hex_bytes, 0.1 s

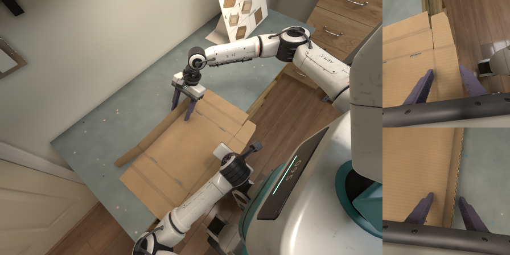R -54 669 415, -27 93 -26, -77 -4 64, 65. L 150 675 231, 17 86 48, 75 21 -63, 66. Base. Camera 688, -1 89 46, 100 1 0

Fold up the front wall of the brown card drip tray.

8047F17FF8008008007CC80D7D07F37327FE7A17CC800800800
